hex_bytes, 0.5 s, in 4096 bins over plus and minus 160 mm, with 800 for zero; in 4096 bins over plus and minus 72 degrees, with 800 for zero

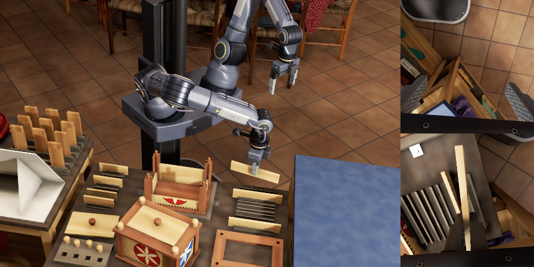R 253 1221 1347, 0 100 0, 39 0 92, 7. L 373 1069 1685, -1 100 0, 77 0 64, 110. Base. Camera 1350, 3 62 79, 100 -4 0

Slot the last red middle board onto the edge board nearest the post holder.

B0D5285A98027FFD21FFF8027FB7FE800800800000800800800
